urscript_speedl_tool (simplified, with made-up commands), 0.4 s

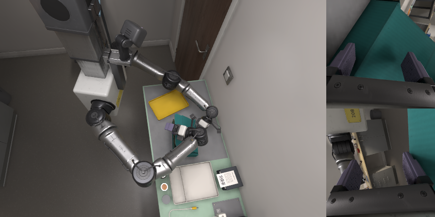R 100 947 309, -79 48 38, 52 86 0, 79. L 286 1110 331, -45 61 -65, -50 -78 -39, 90. Base. Camera 1220, 5 91 41, 100 -6 0

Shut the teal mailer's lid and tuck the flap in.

right: speedl(in_tool([-0.024, 0.029, 0.062, -0.31, 0.00, -0.14]), a=5)
right: rq_move(39)
left: speedl(in_tool([-0.001, 0.000, 0.001, 0.02, 0.00, 0.03]), a=5)
left: rq_move(10)
set_base([0.000, 0.000, 0.000])
